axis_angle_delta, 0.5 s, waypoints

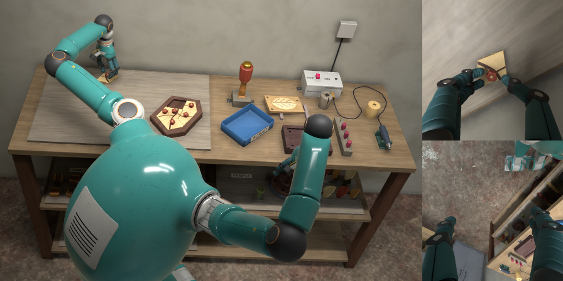R 290 -331 1113, 0 0 -100, 0 100 0, 126, tips 0 -75 146, 12 74 147, -12 74 147. L 287 680 848, 0 0 -100, -21 98 0, 30, tips 0 24 146, 12 -23 147, -12 -22 147. Base. Camera -542 -767 2190, 50 48 -72, 76 -65 9

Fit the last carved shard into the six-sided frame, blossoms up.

right position: 0.0 0.0 0.0
left position: -0.2 0.0 -0.5; rotation: 0.83 -0.13 0.54 0.1; gripper: 1.6; thumb: 0.0 -0.8 0.0; index: 0.0 0.8 0.0; middle: 0.0 0.8 0.0
